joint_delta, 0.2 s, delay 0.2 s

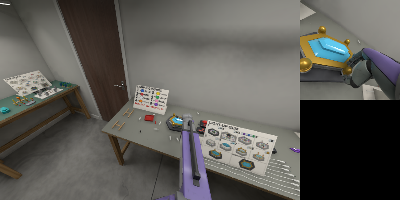R joints 28 83 64 -18 -50 31, 611 -328 940, 0 0 -100, 63 -78 0, 33, tips 15 24 122, 24 72 123, 6 72 123, -9 32 79, -18 32 70. Torso joints 706. Base. Camera 42 151 1703, 80 -17 -57, -21 -98 0

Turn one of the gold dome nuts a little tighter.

R481500507430459636471t501509499i500494500m500493500r500500500l500500501 B500500500
